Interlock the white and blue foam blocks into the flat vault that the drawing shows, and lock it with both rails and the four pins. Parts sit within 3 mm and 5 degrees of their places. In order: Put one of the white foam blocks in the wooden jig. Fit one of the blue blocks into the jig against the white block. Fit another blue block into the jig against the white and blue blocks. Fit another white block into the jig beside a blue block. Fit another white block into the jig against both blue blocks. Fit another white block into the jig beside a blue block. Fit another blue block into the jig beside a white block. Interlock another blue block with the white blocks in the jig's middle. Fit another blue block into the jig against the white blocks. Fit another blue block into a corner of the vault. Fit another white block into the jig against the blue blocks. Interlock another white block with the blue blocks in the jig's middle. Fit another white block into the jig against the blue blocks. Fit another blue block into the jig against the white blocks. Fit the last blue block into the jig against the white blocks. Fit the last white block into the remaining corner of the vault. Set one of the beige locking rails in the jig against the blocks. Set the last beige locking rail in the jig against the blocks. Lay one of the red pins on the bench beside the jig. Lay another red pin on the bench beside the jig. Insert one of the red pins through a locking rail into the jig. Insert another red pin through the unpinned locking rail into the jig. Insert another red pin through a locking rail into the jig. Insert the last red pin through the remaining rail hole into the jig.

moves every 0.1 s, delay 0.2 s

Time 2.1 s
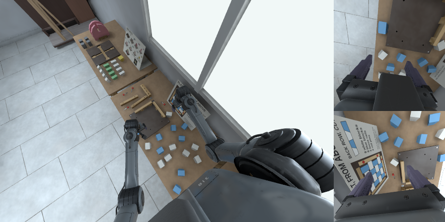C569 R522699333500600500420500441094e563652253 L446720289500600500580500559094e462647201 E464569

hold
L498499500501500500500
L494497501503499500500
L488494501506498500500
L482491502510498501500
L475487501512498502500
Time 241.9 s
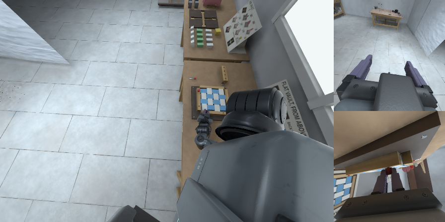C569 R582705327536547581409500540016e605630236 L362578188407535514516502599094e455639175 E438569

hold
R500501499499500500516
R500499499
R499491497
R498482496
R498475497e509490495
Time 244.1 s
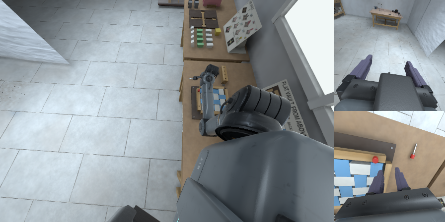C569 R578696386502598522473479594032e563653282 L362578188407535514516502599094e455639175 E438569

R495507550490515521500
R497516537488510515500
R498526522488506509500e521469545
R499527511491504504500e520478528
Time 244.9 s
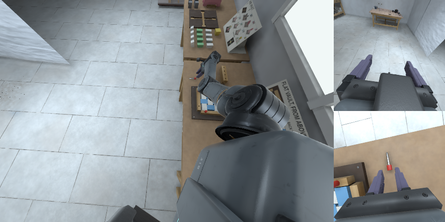C568 R569703422467594502507501600032e557626340 L358573196407535514516502599094e450633183 E438569

hold
hold
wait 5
R499507499500501500500
R498513499499503500500
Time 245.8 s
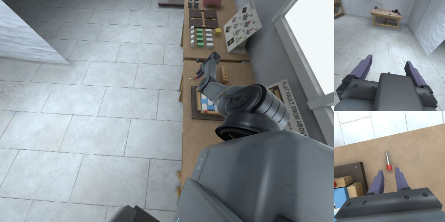C569 R574710414468595502507500600032e562630332 L362578188407535514516502599094e455639175 E438569

R498516499499503501500
R499515500500503500500
R499512500
R499509500501501500468
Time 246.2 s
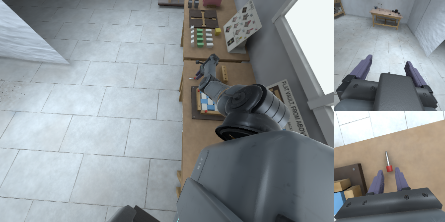C568 R569710422467594502510501599032e559624342 L358573196407535514516502599094e450633183 E438569

R500506501
R500504500500500500500
hold
hold
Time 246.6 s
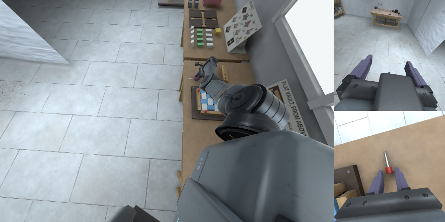C569 R573719414467594504512500599030e565628335 L362578188407535514516502599094e455638175 E438569

hold
hold
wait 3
Re503503497
R500496500
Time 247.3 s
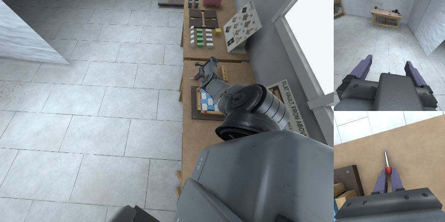C569 R573719414467594504512500599016e565628335 L362578188407535514516502599094e455639175 E438569

R500488500
R499476500501499499500
R499462498501498498500
R500459492504496496500
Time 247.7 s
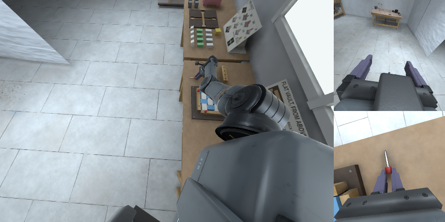C569 R573716414468595504512500599016e564630333 L362578188407535514516502599094e455639175 E438569

R501466483509491492500
R501477471512486487500
R501486460513481482500
R501490454514478479500
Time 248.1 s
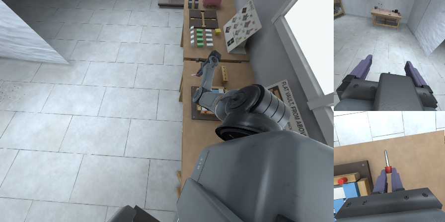C569 R573700409477597511502489599016e556640321 L362578188407535514516502599094e455639175 E438569

R501491452516476478500
R501491453518476478500e523515413
R501491457517478480500e537504418
R500491461516479481500e552493426
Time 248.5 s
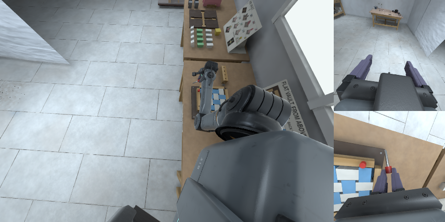C569 R574695389501595530463472589016e556652289 L362578188407535514516502599094e455639175 E438569

R499490465515480482500e565481437
R498491466515481483500
R498492464515481484500
R497491459516479482500
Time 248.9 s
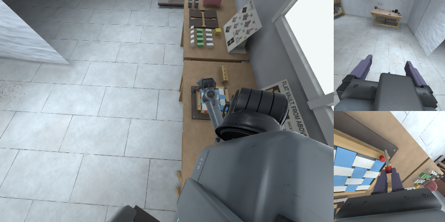C568 R568685380514583554431469565016e575645265 L358572196407535514516502599094e450633183 E438569

R496489455517477479500e542459463
R497488454518478478500e535458467
R498490458517479479500e531461478
R497501466514483484500e521473488
